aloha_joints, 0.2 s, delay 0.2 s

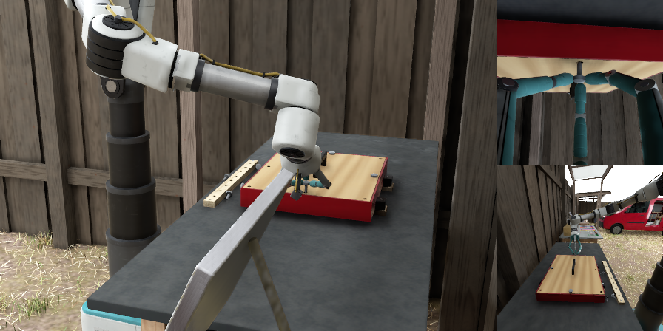R joints 58 46 -72 69 129 -72 -154, 565 -169 91, -13 82 -56, -90 15 42, 10, tips 0 -17 199, 13 7 199, -3 2 198. Torso joints 485. Base. Camera 883 -1418 521, -33 90 -30, 94 34 0
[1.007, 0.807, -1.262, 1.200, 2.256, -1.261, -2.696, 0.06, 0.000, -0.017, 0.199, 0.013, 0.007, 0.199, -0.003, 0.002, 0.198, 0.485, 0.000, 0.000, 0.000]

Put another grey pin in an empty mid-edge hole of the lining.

[1.003, 0.804, -1.261, 1.195, 2.254, -1.260, -2.700, 0.00, 0.000, -0.014, 0.198, 0.009, 0.002, 0.198, -0.002, 0.002, 0.197, 0.485, 0.000, 0.000, 0.000]
